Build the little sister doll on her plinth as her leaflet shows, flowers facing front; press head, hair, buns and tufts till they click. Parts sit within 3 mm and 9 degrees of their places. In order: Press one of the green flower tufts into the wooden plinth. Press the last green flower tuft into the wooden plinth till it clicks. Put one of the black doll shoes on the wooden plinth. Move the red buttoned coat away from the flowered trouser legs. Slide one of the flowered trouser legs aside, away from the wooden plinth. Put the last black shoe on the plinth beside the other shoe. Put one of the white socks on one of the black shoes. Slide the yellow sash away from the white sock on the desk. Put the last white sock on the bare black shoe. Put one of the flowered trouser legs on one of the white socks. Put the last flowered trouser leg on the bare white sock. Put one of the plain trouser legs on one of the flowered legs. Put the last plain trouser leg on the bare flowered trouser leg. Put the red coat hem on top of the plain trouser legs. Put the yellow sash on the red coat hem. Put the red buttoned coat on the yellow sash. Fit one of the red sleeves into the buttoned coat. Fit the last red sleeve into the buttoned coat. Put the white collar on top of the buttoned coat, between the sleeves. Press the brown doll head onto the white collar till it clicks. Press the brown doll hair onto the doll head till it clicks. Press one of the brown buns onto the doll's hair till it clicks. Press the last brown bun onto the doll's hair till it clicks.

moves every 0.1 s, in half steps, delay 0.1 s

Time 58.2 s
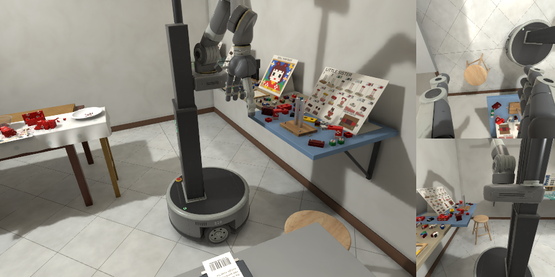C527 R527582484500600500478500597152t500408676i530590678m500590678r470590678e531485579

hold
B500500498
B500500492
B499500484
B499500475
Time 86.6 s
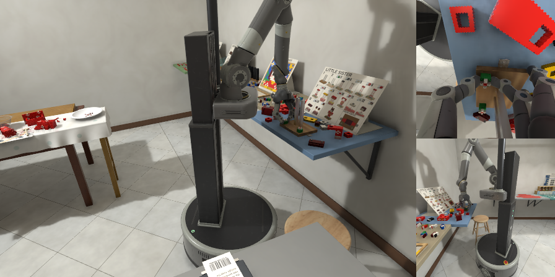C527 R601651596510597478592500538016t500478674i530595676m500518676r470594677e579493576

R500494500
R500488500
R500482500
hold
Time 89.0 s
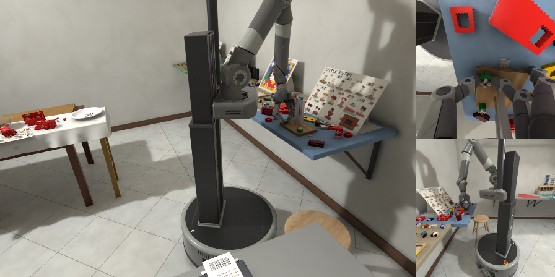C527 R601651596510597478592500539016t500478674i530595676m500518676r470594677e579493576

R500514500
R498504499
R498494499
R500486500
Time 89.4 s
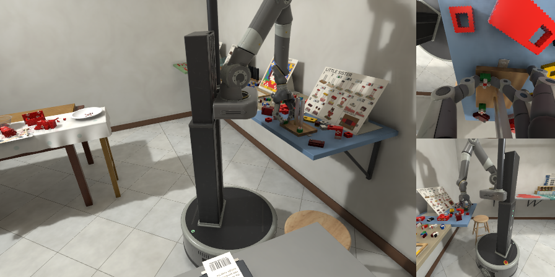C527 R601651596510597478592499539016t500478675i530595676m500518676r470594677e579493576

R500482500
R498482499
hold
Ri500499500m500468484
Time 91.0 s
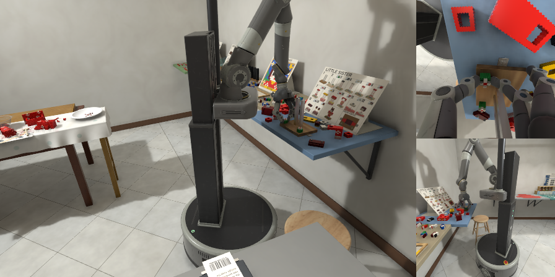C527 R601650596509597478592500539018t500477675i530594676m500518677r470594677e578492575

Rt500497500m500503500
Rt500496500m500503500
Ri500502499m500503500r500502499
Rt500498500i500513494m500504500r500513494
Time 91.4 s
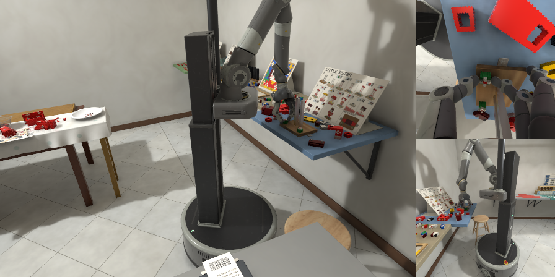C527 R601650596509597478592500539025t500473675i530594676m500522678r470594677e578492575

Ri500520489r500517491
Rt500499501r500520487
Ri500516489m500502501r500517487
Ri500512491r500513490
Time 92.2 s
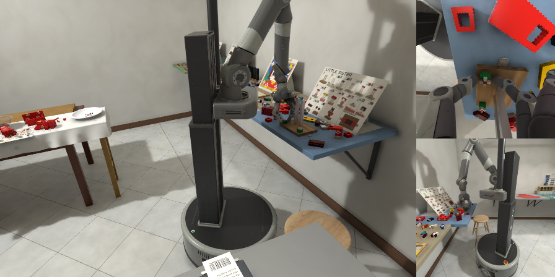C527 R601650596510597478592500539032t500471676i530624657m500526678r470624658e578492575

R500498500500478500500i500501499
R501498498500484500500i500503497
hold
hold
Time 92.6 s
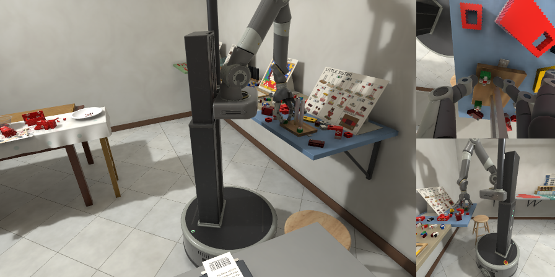C527 R601649596512597479587500549032t500471676i530622659m500527678r470625657e577491575

hold
Rt500505500i500502498m500492500
Rm500490500
Rt500505500m500496500
Rt500505500i500503497m500496500
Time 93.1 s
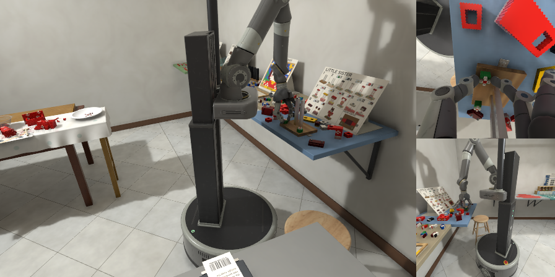C527 R601649596512597479587500549022t500475676i530621660m500520678r470625657e576491575

Rt500508497i500502498m500489496r500497502
Rt500515494i500499501m500476490r500493506
Rt500522490i500495504m500467483r500493506
Ri500493506r500492506
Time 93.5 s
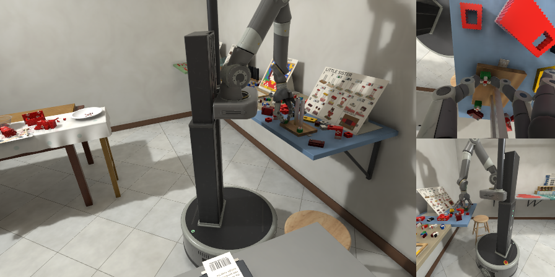C527 R601649596512597479587500549017t500477675i530619662m500518678r470621660e576491575

Rt500522491i500492506m500467484r500492506
Ri500493505r500492506
Rt500521491r500492505
Ri500499501r500492505
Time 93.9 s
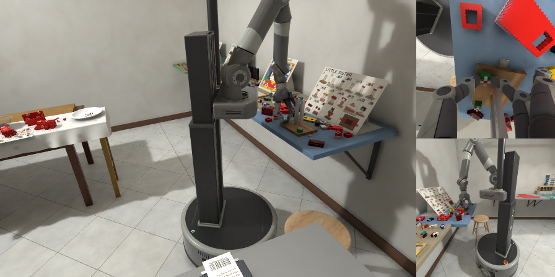C527 R601649596512597479587500549016t500478675i530608670m500518677r470611668e577491575

Rr500492505
Rr500492505
R500502500r500492504
R500510500
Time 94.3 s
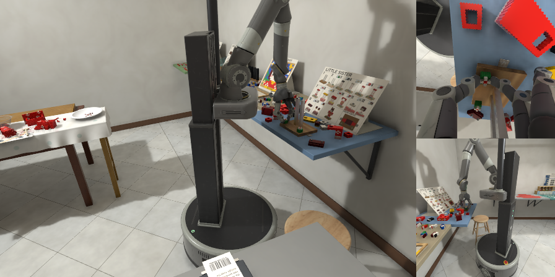C527 R601649596512597479587500549016t500478675i530608670m500518677r470601674e577491575

R500514500
R500516500r500497501
R500518500
hold
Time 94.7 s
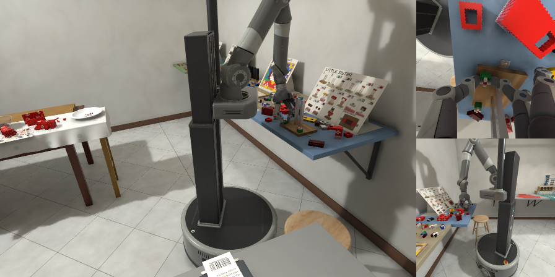C527 R601651595512597479587500549016t500478675i530608670m500518677r470596676e578492576

R500506500
R500496500
R500490500
R500484500
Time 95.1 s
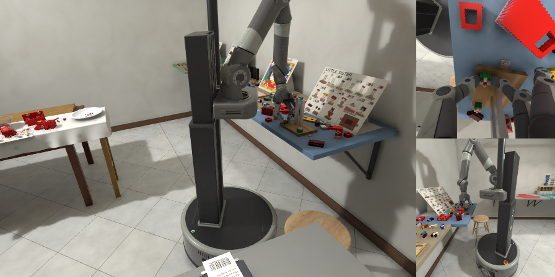C527 R601650595512597479587500549017t500477675i530608670m500518677r470595676e577492576

R500482500
R500484500
hold
hold
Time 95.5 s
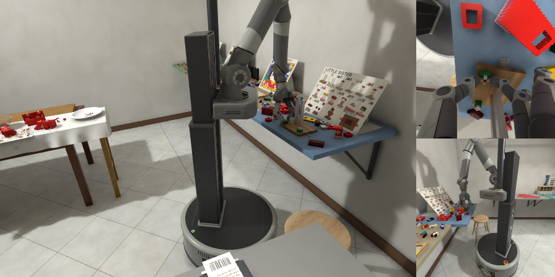C527 R601649595512597479587500549017t500477675i530608670m500518678r470595676e576491575

R500498500t500517494m500475488
R500502500t500506498m500491497
R500502500t500499500m500501500
R500500500t500498500m500502500
R500488500t500497500m500503500
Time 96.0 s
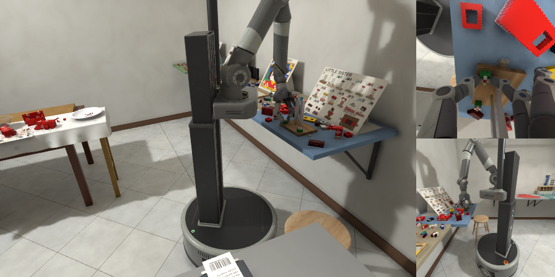C527 R601649595512597479587500549019t500476676i530608670m500518678r470595676e576491575

R500474500t500496500m500504500
R504460506501496503500t500495500i500508494m500507500r500514493
R510454516501492503500t500497500r500520489
R528464543502482505500t500499500i500509493r500522486
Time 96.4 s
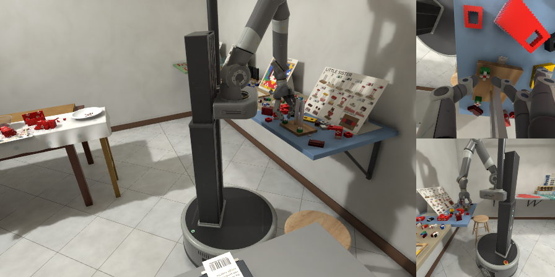C527 R601644596512597479587500550028t500472676i530610669m500523678r470598675e572488572

R546480570502472510500i500510492r500515489e533516492
R557488584503466513500i500508493r500511492e553528497
R559490585504462511500i500506495e553530501
R554488580505464509500r500504497
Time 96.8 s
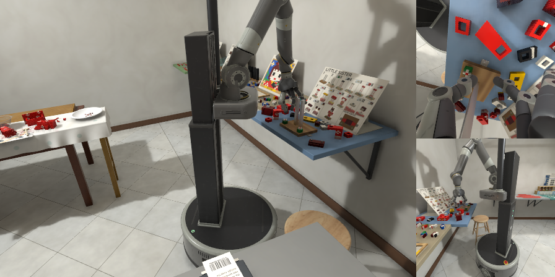C527 R610638610509598483575504566033t500470676i530622659m500527678r470620660e576490570

R550490576505468507500i500503497r500502498
R539494557504474504500
R524496537503482504500
R512498517i500503497
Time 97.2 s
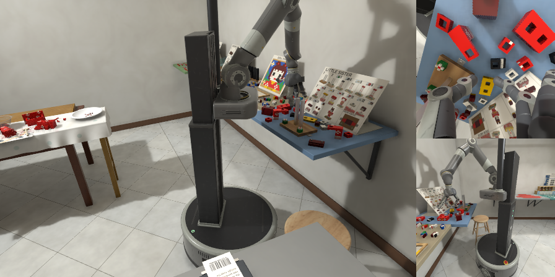C527 R621636625507599488557506582033t500471676i530623659m500527678r470622659e585497572

Ri500504496r500503497
R500498500503500499500r500503497
Rr500503497
Ri500503497r500503497
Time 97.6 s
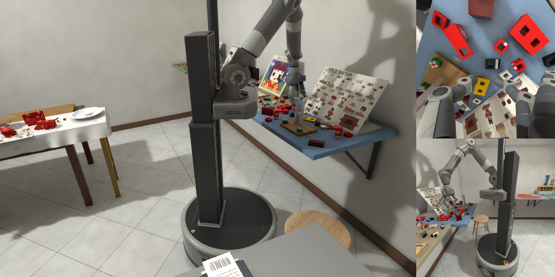C527 R622636628506599489554506584033t500471676i530622660m500527678r470619662e587498572

Rt500487500i500502498m500509500r500503497
Ri500494505r500495504
Ri500490508m500509500r500497503
Ri500491507m500508500r500491506
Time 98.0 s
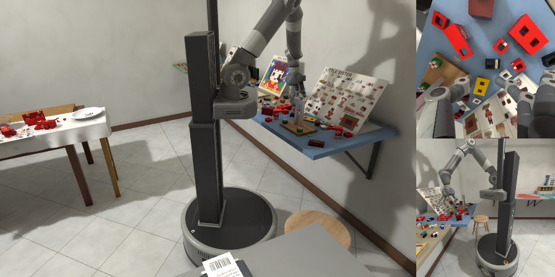C527 R622635628507599489554505584047t500463676i530619662m500533678r470616664e587498572

Ri500487509m500505500r500487508
Ri500487508r500487508
Ri500487508r500487507
Ri500486507r500486507
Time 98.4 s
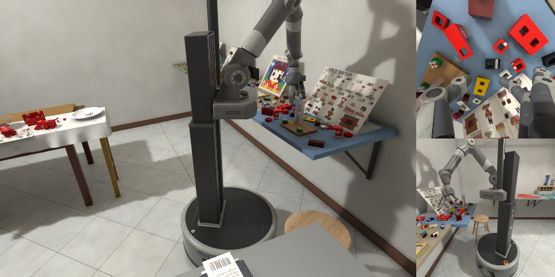C527 R622635628507599489554505584058t500458676i530604673m500540678r470603673e587498572

Ri500486507r500486506
Ri500486506r500486506
Ri500486505r500486505
Ri500485505r500485504
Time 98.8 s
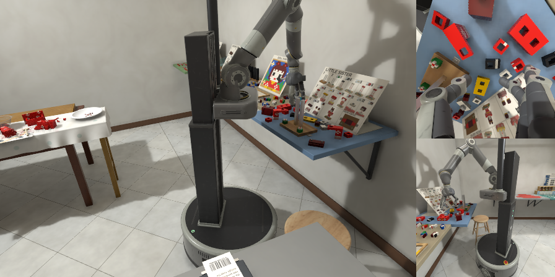C527 R622635628507599489554505584059t500458676i530588681m500540678r470587681e587498572

Ri500485504r500485504
R500500500i500485504r500485503
R502502505498496499500i500485503r500485503
R505502513497492501500i500485502r500485502
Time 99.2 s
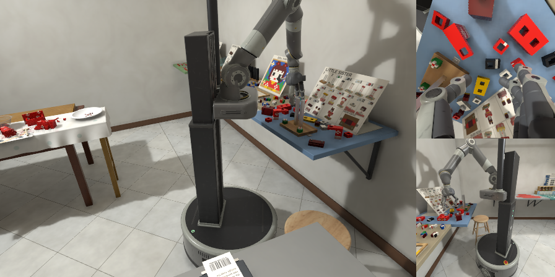C527 R622635628507599489554505584059t500458676i530570687m500540678r470569686e587498572

R506504523496488503500i500485502r500485501
R508506529498484504500i500485501r500485501
R511504532499484502500i500485501r500485500
R512502535499484502500i500485500r500485500
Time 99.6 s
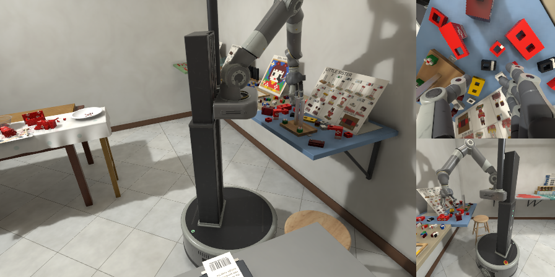C527 R624636632506599488546508589059t500457676i530551689m500540678r470550688e590501575

R512502535499486502500i500485499r500485499
R514502536499486502500i500485499r500485498
R514502534500488500500i500485498r500485498
R515500532502490501500i500485498r500486497
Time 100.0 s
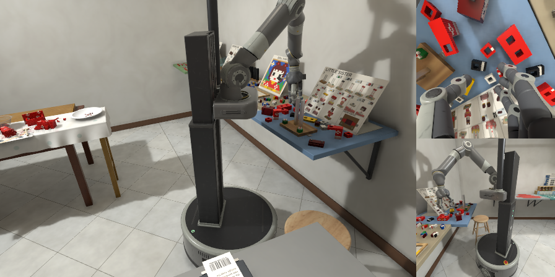C527 R627637640506599488535510593059t500457676i530533689m500540678r470532687e593505579

R515498532504492502500i500485497r500486497
R515498532504494502500i500486496r500486496
R515498532504494502500i500489497r500486496
R517496533504496502500i500492497r500487495
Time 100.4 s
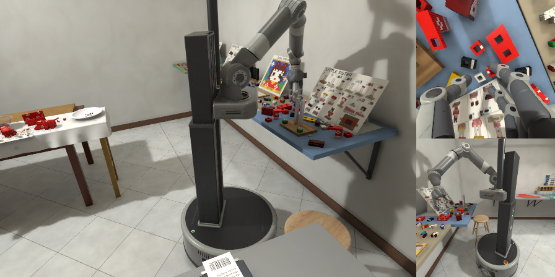C527 R630637647505599490529508595059t500457676i530515686m500540678r470514684e596509582

R516494530504498502500i500494497r500490496
R518494531505498503500r500493496
R519492529506500501500i500496497r500495497
R519494529506500501500i500496497r500496497
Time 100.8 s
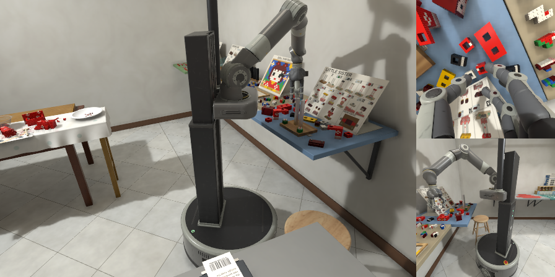C527 R634636655504600492527506596059t500457676i530506682m500540678r470501678e598512584

R519494529506500501500i500496497r500497497e515518501
R519494529505500503500i500496497r500497497
R523496527505498503500i500496497r500497497
R520498528505494503500i500496497r500497497
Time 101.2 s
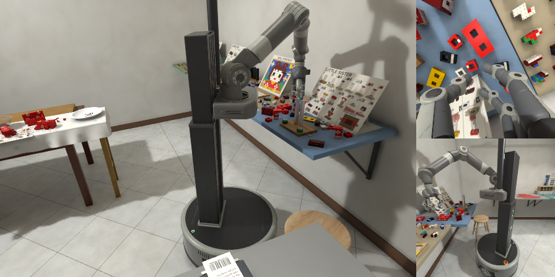C527 R638634661502600496527503596059t500457676i530501678m500540678r470496674e601516585

R521500526504492502500i500496497r500497497
R523502525504490500500i500497497r500497497
R524504523504488500500i500497497r500497497
R523504520502486501500i500497497r500497497
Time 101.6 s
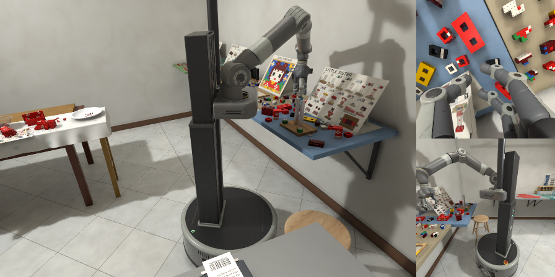C527 R643634667501600500521500598059t500458676i530496674m500540678r470493671e604521588

R522506520500484500500i500497497r500498497
R521508517500484500500i500497497r500498497
R520510514500482500500i500497497r500498497
R519510512500482500500i500497497r500498496
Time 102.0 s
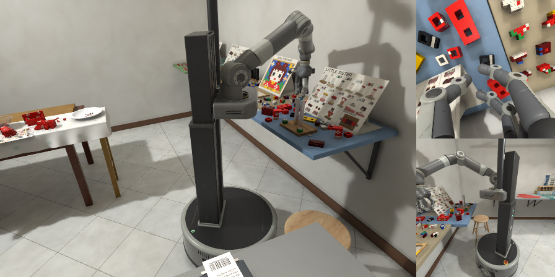C527 R648636671500600500510500600059t500458676i530493671m500540678r470489667e606527591

R513508509500486500500i500498497r500498496
R509506504500490500500i500498497r500498496
Ri500498497r500498496
Ri500498496r500498496
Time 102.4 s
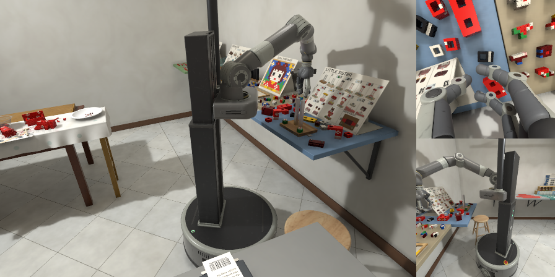C527 R651638673499600500499500600059t500458676i530489667m500540678r470487662e607531594

Ri500498496r500498496
Ri500498496r500498496
R497500501i500499498r500499498
R485510499i500499498r500499498
R471520499i500499498r500499498
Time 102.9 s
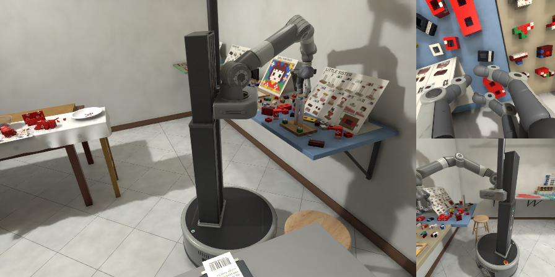C527 R651638673500600500498500600059t500458676i530486661m500540678r470483656e607531594

R462528499
R461532498501500498500i500499498r500499498
R470538498i500499498r500499498
R480538499r500499498
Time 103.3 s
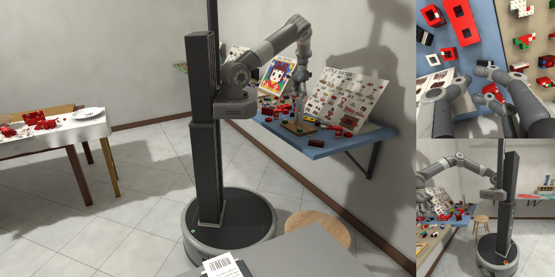C527 R644644673500600500498500600059t500458676i530485659m500540678r470483654e607530593

R492538498i500499498r500499498
R499534497r500499498
R500526500i500499498r500499498
R497520501i500499498r500499498
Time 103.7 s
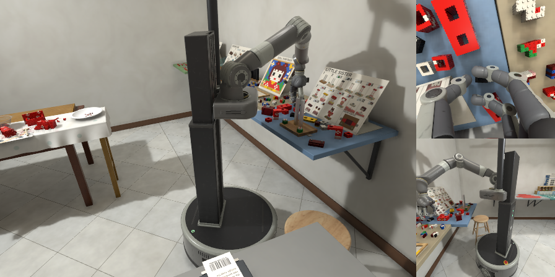C527 R641652673500600500498500600059t500458676i530484656m500540678r470482652e608533595

R500514500r500499498
R501510498i500499498
Rr500499498
Ri500499498m500501500
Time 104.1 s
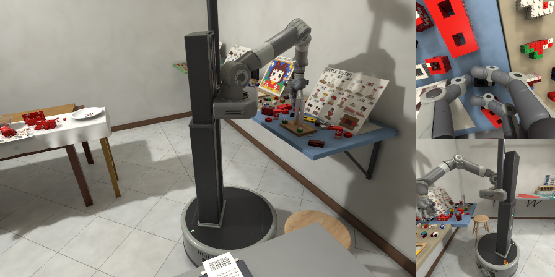C527 R641655673500600500498500600058t500458676i530483654m500540678r470481649e608535595

Ri500499498
Rt500499500r500500498
Ri500499498
R500504500
R500506500i500499498r500499498e505510498
hold
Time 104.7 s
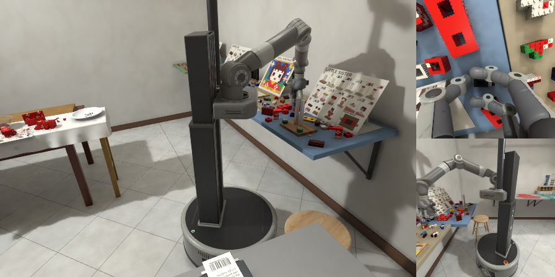C527 R641655673500600500498500600059t500457676i530481651m500540678r470480646e608535595

Ri500499498
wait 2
R498500499
R498496499
R500496500i500500498r500500498
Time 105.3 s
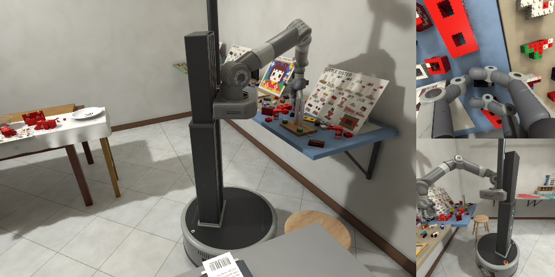C527 R641655673500600500498500600059t500457676i530480649m500540678r470479645e609535595

hold
hold
Ri500499498r500500498
Rt500505500m500496500
Ri500499498
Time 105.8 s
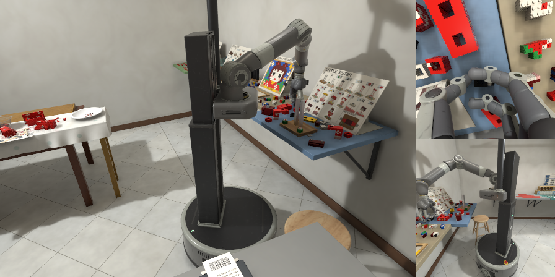C527 R641655673500600500498500600060t500457676i530480646m500540678r470479642e609535595

Rt500505500r500500499
Rt500505500i500500498m500496500
Rt500505500
Rt500505500i500500498m500496500
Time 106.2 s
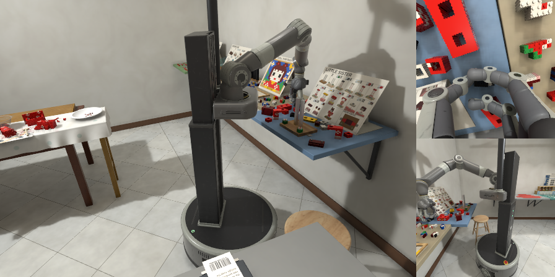C527 R641655673500600500498500600049t500463676i530479644m500536678r470479641e609535595

Rt500505500i500500498m500496500
Rt500505500
Rt500505500i500500498m500496500
Rt500506500
Rt500507499
Rt500508498m500494499
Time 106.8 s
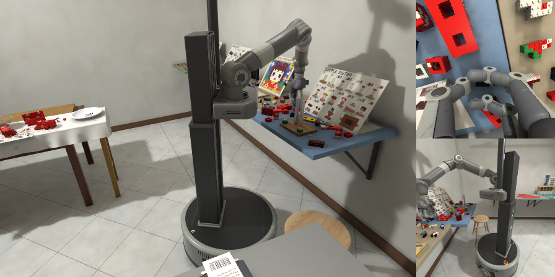C527 R641655673500600500498500600043t500467676i530479641m500534679r470479641e609535595

Rm500494499
Rm500494499
R500500500
R500498500
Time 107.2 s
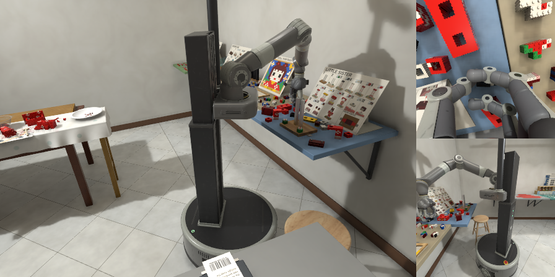C527 R641655673500600500498500600043t500469676i530479641m500535679r470479641e609535595

R500494500
R500488500
R500482500
R499476497
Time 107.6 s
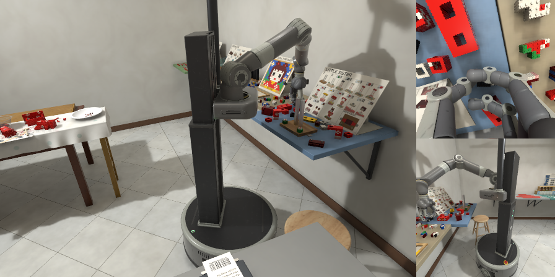C527 R641654673500600500498500600042t500470676i530479641m500536679r470479641e608534594

R499468497
R498462495500496500500
R491460478500484500500
R484460456499470502500
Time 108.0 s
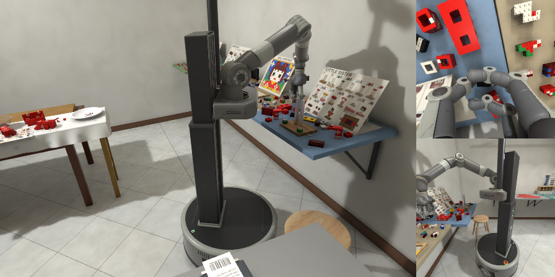C527 R641647673501600500497500600042t500470676i530479641m500536679r470479641e607530593

R480460437499460502500
R477462429500456500500
R474462427500454500500
R474460427497452501500e484456432
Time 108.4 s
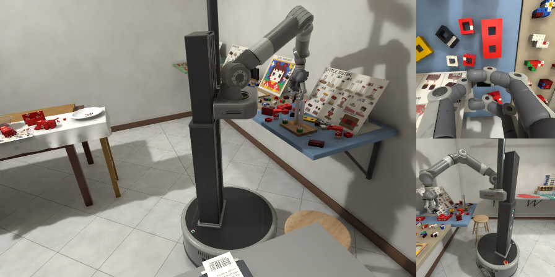C527 R637638660501600501470500595042t500470676i530479641m500536679r470479641e605519581

R475460428497452501500
R476460426499452502500
R475460425499452502500
R475460425497454501500
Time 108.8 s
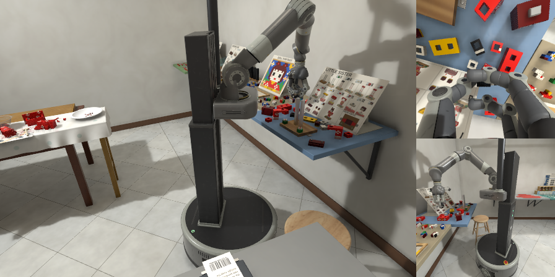C527 R631630644501600501437500578042t500470676i530479641m500536679r470479641e599509565

R475460428497454501500
R475460428499452502500
R476460426499454502500e458470432
R478458427499454502500
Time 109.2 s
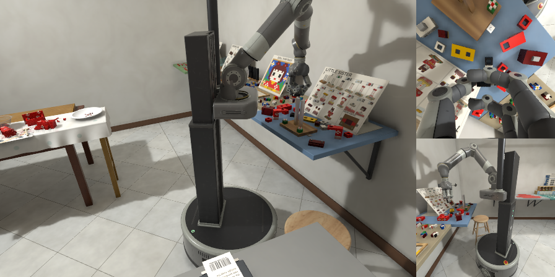C527 R625621628501600501414501550042t500470676i530479641m500536679r470479641e590499551

R478458427498454504500
R475460428496454503500
R478460431497456501500
R481462435499460502500e435476455
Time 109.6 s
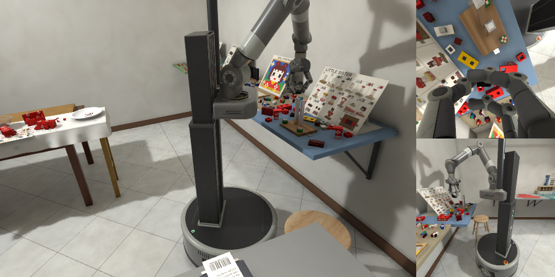C527 R620612612501600500401501517042t500470676i530479641m500536679r470479641e578493537

R480462437499462502500e438484454
R479464438499460502500e455502433
R480464437499460502500e475526410
R484464438499462502500e477532411
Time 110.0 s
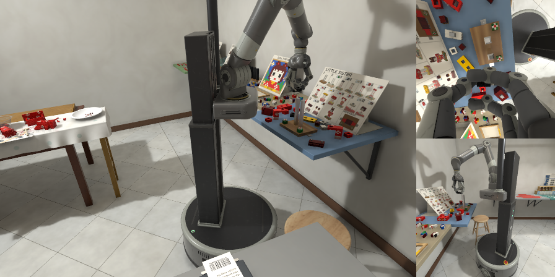C527 R615604598501600500401501486042t500470676i530479641m500536679r470479641e564490525

R487476449499470502500
R491500473499484502500
R497512492499494502500
R503508499
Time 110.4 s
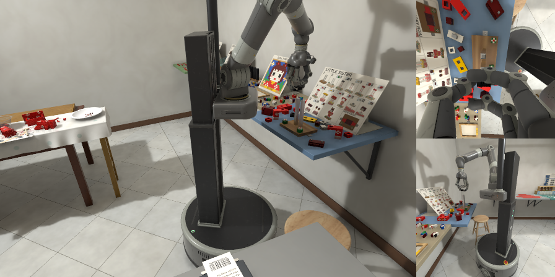C527 R612599587501600501406501465042t500470676i530479641m500536679r470479641e560495511

hold
hold
hold
R500504500t500501500i500518522m500496499r500518522
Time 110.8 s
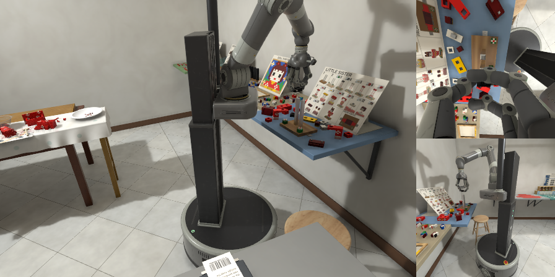C527 R612600587500600500407500464042t500470676i530479641m500536679r470479641e560495511

R500508500t500504499i500594541m500491497r500594541
R500510500t500507498i500634518m500486496r500634518
R500512500t500509498i500604501m500484496r500604501
R500512500i500544488m500485497r500545488
